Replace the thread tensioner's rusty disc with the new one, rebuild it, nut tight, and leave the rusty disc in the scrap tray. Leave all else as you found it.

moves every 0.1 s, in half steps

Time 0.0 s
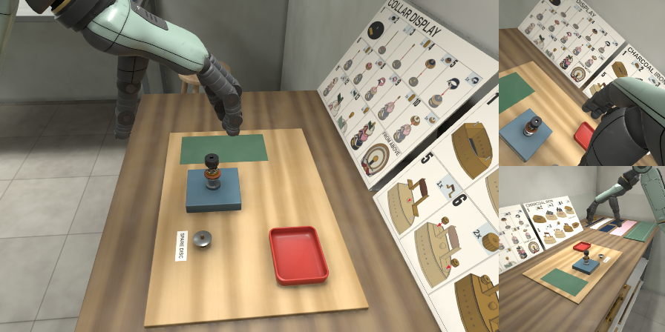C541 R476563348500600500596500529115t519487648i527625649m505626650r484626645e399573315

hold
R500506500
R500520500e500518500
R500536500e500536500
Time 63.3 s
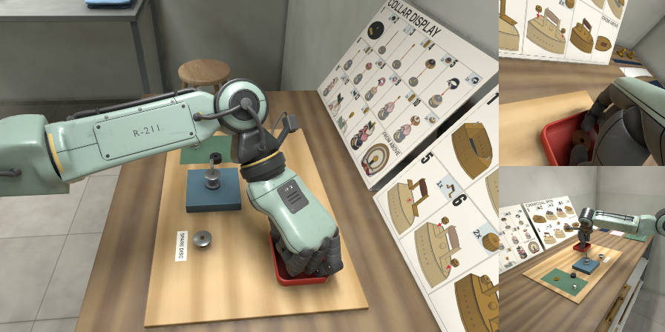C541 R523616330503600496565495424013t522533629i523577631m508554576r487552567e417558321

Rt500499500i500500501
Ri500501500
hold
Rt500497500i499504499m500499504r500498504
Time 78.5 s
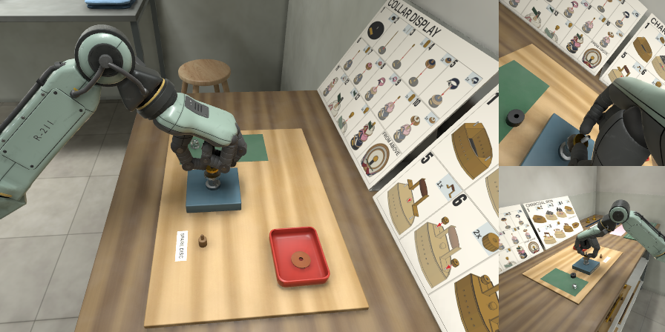C541 R486603368505600500599495509008t523536629i524571631m508554575r486551567e390592324

R500508500
hold
hold
hold
Rt500503498i501497498
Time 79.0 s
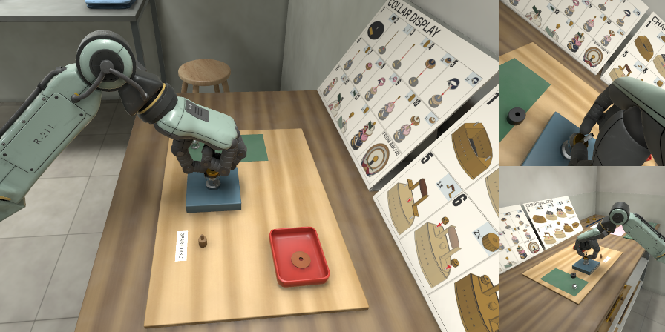C541 R486604368505600500599495509008t523536629i524571631m508554575r486551567e390593323

Rt499500500i500499500
Rt500499500i500501500
hold
Rt501498500i500502500
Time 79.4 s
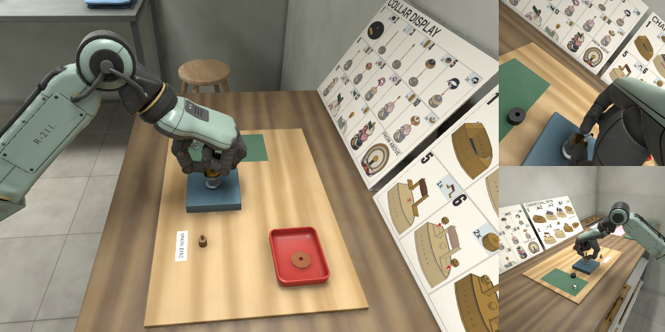C541 R486604368505600500599495509009t522535629i524572631m508554575r486551567e390593323

Rt500496500i499506500m500499506r500498505
Rt500494501i499509500m500499507r500497507
Rt500497499i499507499m500500507r500498509
Rt500500499m500500507r500499507
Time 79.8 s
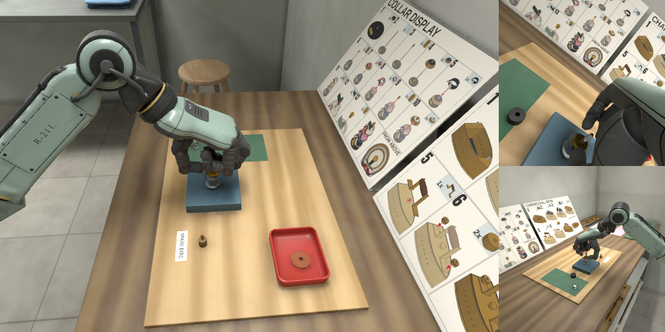C541 R486604368505600500599495509018t523530630i523580631m508553582r486548575e390593323

Rt500502499m500499506
R500488500m500499505r500500502
R500468500r500500501
R499452502r500500501
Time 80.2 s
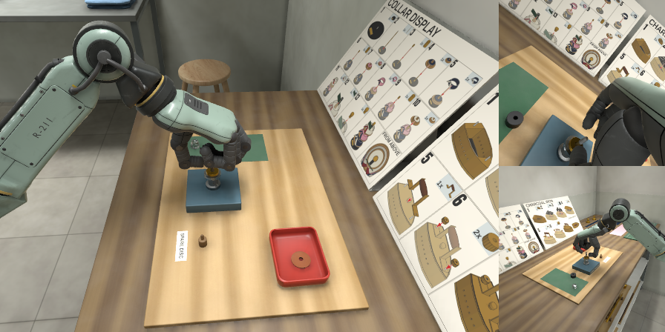C541 R486601368505600500599495509016t522531629i523581630m508552589r486548579e391591324

R498446504
R493454515
R488466530
R487480532
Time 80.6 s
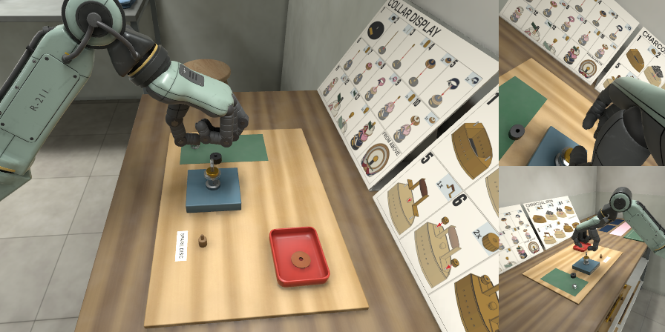C541 R485591371505600500599495509016t522532629i523581630m508552589r486548580e394587328

R494490517
hold
hold
hold
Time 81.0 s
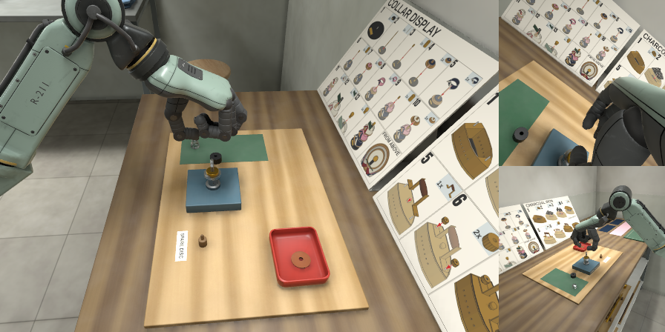C541 R484590374505600500599495509016t523532629i523581630m508552589r486548580e394586329

Rt500499502i500501503m500500501
Rt500492510i500510512m499501513
Rt500477519i501527519m498512537
Rt501465516i505536514m499545553
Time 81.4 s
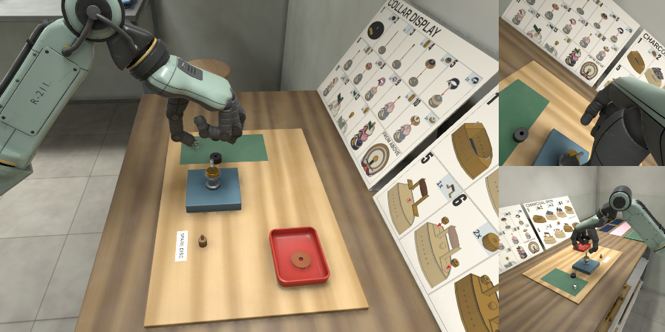C541 R484590374505600500599495509047t523515645i523603648m507558619r486548580e394586329

Rt499468507i507526505m501562543
Rt497481500i506511500m502551518
Ri504506499m501528502
Rt498496499m501515499
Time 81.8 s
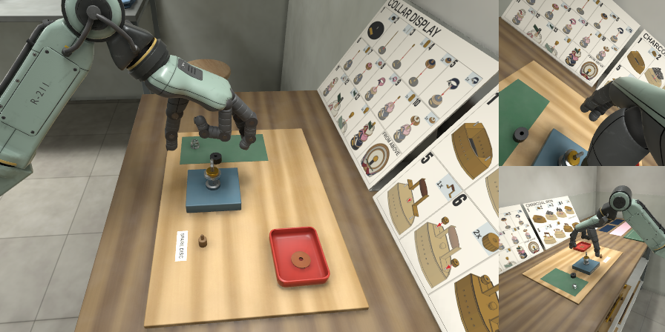C541 R484590374505600500599495509114t520489648i531624649m508620649r486548580e394586329

Rm500508500
hold
R497500505t500508502i500495501m500494501
R492500516t500512502i500491501m500490501
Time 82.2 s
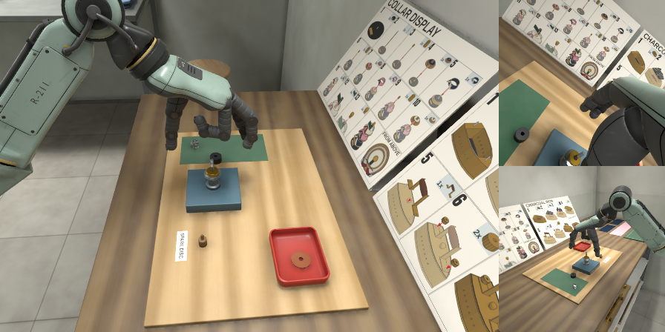C541 R483590374505600500599495509110t519492648i531621650m508622650r486548580e394586329

R488500530t500513501i500490500m500488500
R482500543t500511500i500490500m500489500
R481500551t500509500i500490500m500490500
R478502556497500501500t500509500i500490500m500490500
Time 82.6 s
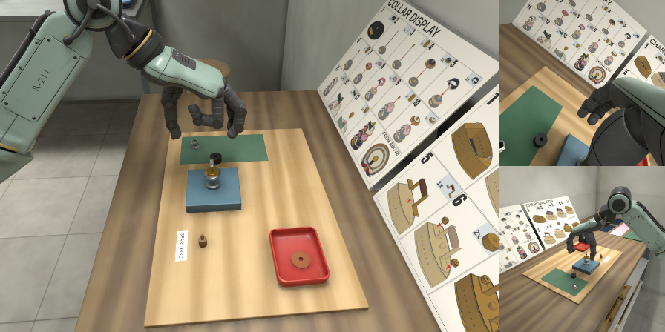C541 R480590384505600500599495509081t519507649i531607650m508607650r486548580e392585334

R478506558t500510500i500490500m500490500
R478510558497500501500t500510500i500490500m500489500
R477514553t500509500i500490500m500489500
R481520546498500499500t500509500i500489500m500489500
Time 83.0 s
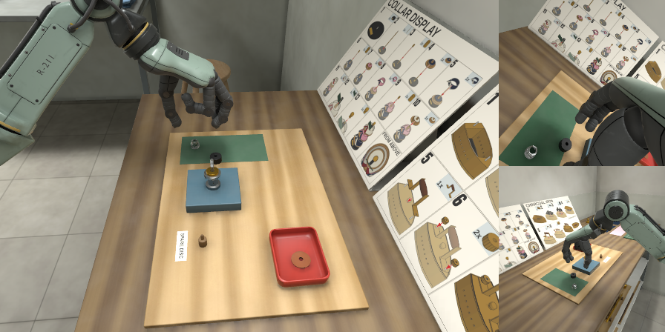C541 R475593396504600498599496509056t519519649i531594650m508593650r486548580e389582341

R483528541498500499500t500509500i500489500m500490500
R485534537t500509500i500489500m500490500
R488540530497500501500t500510500i500494500m500494500
R493544521t500504500i500494500m500494500
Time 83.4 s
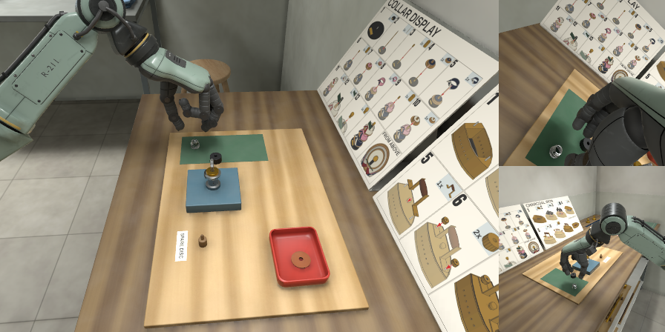C541 R472601404504600495599497509033t519530649i531582650m508582650r486548580e386582344

R497540512t500504500
R497532505t500503499i500497499m500498499
R499522502500500500500t500501500i500499500m500499500
R500512500t500501500
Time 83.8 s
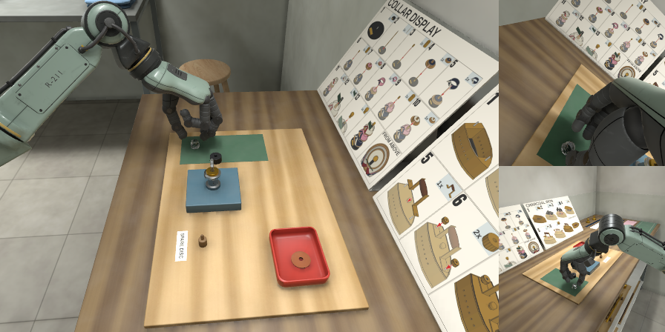C541 R472607405504600495600497509027t520532649i531579650m508579650r486548580e384584344

hold
hold
hold
R498510499
R498520499
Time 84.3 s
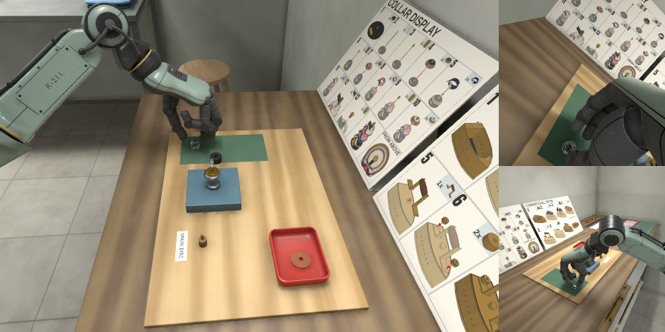C541 R471608405504600495600497509027t520533649i531579650m508579650r486548580e384584343

R500520500
R502516501
R500514500
R500510500
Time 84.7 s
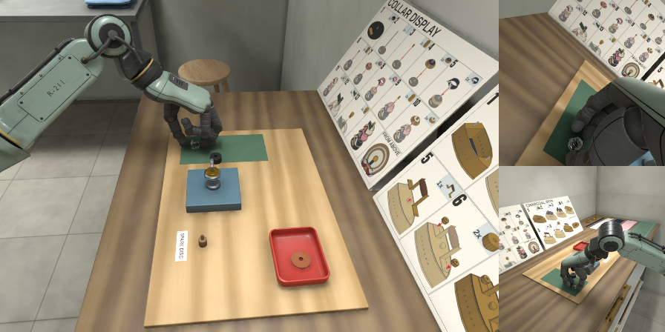C541 R471612405504600495599497510027t520533649i531579650m508579650r486548580e383586343

R500506500
Rt500501500
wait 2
Rt500504500i500495500m500496500
Rt500506500i500494500m500494500
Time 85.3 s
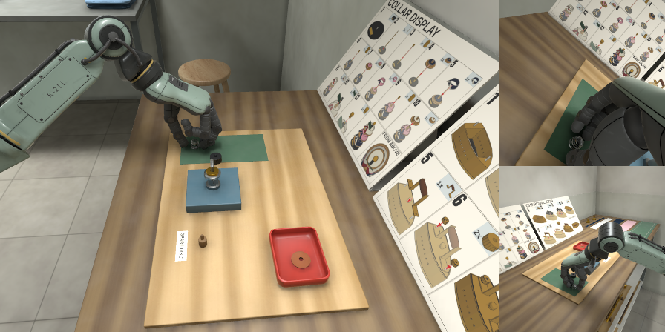C541 R471612405503600495600497510023t519534649i531576650m508576650r486548580e383586343

Rt500506500i500494500m500494500
Rt500506500i500494500m500494500
Rt500506500i500494500m500494500
Rt500507499i500493499m500494499
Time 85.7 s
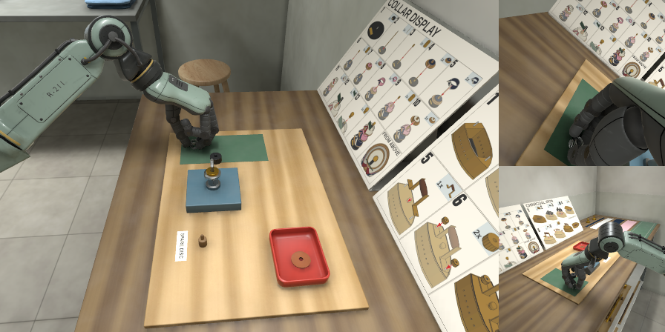C541 R471612405503600495599497510010t519540650i531569651m508569651r486548580e383586343

Rt500505499i500493499m500494499
Rt501506498i499498499m500498499
Rt501508498i499498499r500501497
Ri499499499r500500496
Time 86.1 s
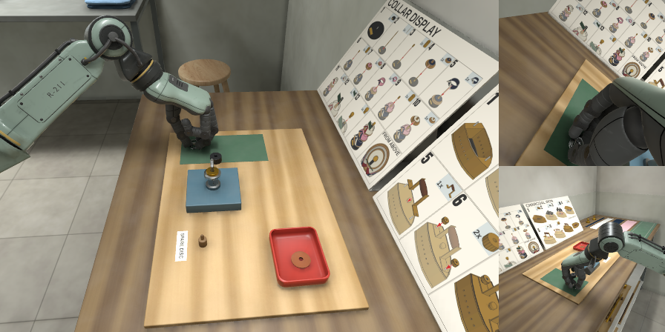C541 R471612405504600495599497510008t519541649i531567650m508568650r486549578e383586343

Rm500498499
Ri499497499r500500497
hold
Rt501506498r500501497
hold
R500498500
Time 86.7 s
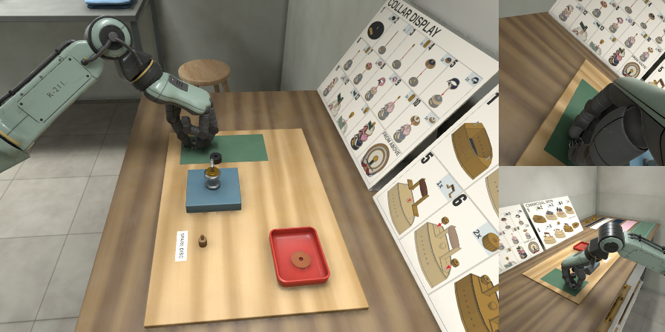C541 R471612405504600495599497509008t519541649i531568650m508568650r486549573e383586343

R500486500
R501468498
R502450496
R503440493
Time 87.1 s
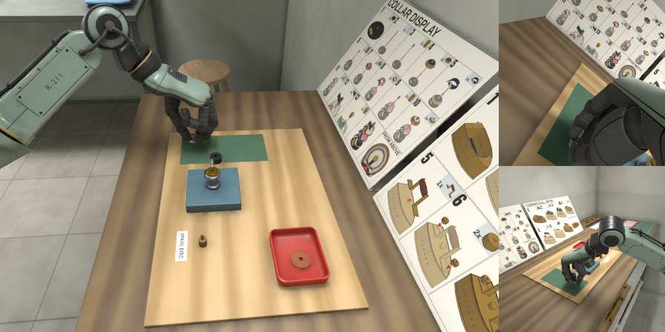C541 R472606405504600495599497510008t519541649i531568650m508568650r486549572e384584344

R506440483
R512444464
R522446442
R528456425
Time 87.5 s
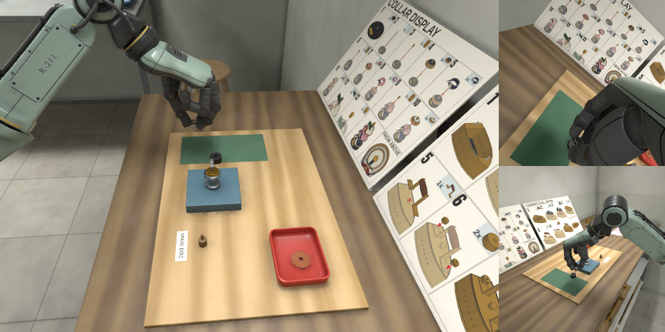C541 R474595399504600495599496510008t519541649i531568650m508568650r486549572e388582342

R532472413
R533488410
R533496410
R528500420
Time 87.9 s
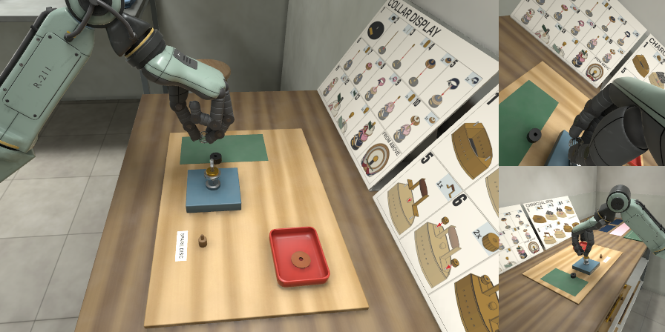C541 R481589378504600496599497510008t519541649i531568650m508568650r486549572e393584333

R522500438
R515500463
R507500485
R501500498498500499500
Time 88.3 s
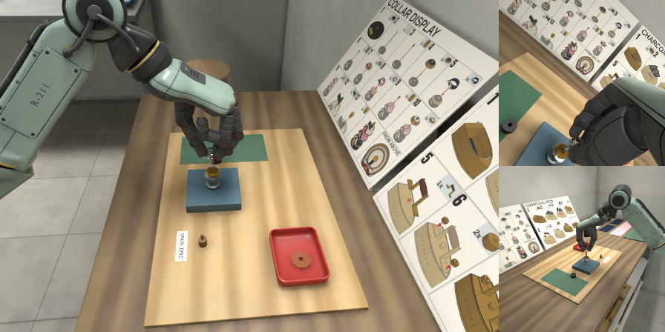C541 R485590368504600496599497510008t519541649i531568650m508568650r486549572e395586328

hold
hold
R500510500
R500520500
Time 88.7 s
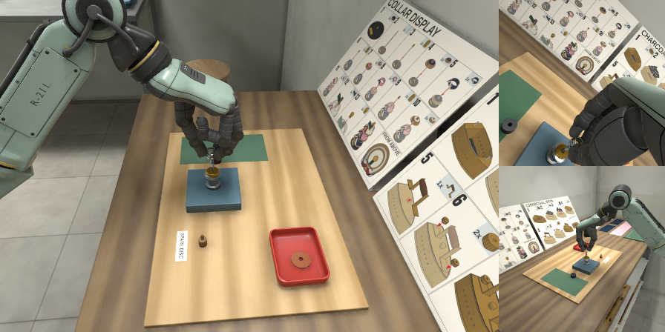C541 R485590368504600495599496510008t519541649i531568650m508568650r486549572e395586328

R499526502
R499528502
R500526500
R501520498
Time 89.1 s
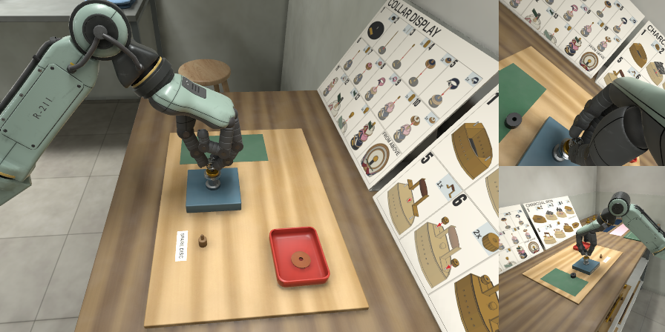C541 R485596369504600495599497510008t519541649i531568650m508568650r486549572e393588327

R501512498
hold
Rt500506499m500497498
hold
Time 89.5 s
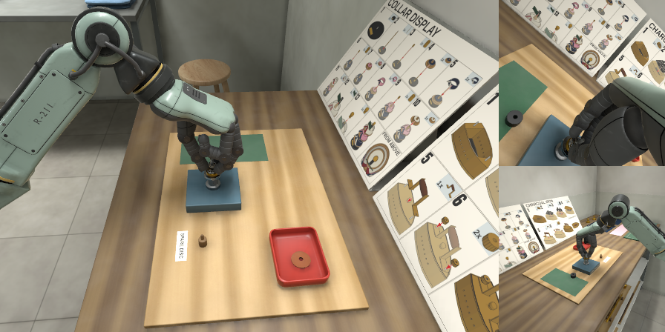C541 R485598368504600495599497510008t519541649i531568650m508568650r486549572e392589326

Rt500504499i500498499m500498499
R500498500t500502499i500499500m500499500
Rt500500499i500501500m500500501
Rm500501500
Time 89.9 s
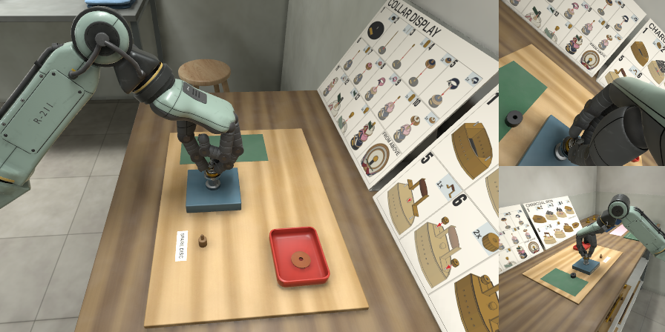C541 R485598368504600495599497510009t519540649i531568650m508568650r486549572e392589326

Rt500499500i500501500
Rt500499500i500501500m500502499
Rt500497500i500503500m500504500
Rt500494500i500508500m500508500r500500502
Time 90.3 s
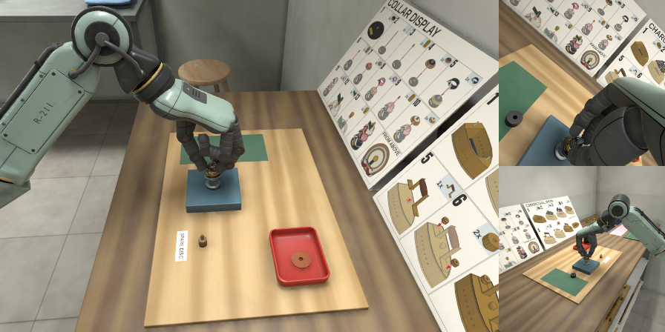C541 R485598368504600495599497510013t519539649i531570650m508571650r486549572e392589326

Rt501492500i500510500m500509500r500499505
Ri500508500m500507500r500499505
Rt500498500r500499504
hold
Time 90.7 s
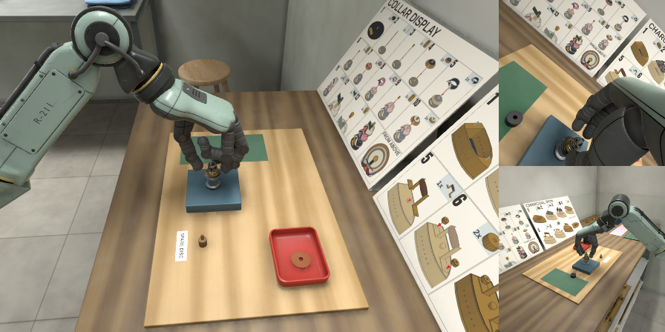C541 R485598368504600495599497510030t519531649i531581650m508580650r487548578e392589326

Rr500500502
hold
R500498500
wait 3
R500494500
